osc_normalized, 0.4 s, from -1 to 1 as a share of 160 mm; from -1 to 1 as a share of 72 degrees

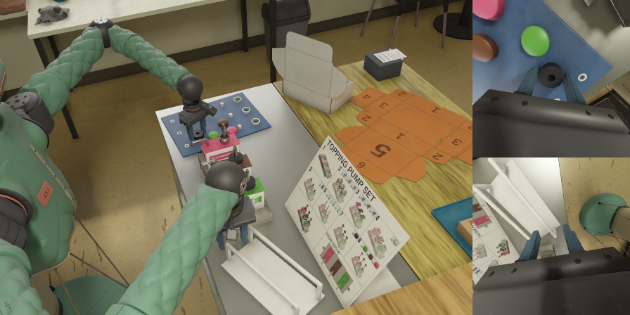R 640 -299 202, 0 0 -100, -99 -17 0, 46. L 595 352 22, 0 0 -100, -79 -61 0, 50. Camera 597 -959 1082, 8 73 -68, 99 -16 -6

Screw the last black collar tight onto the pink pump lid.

[0.000, 0.000, 0.000, 0.000, 0.000, 0.000, 0.17, 0.006, -0.010, 0.082, -0.001, 0.002, 0.014, 0.24]
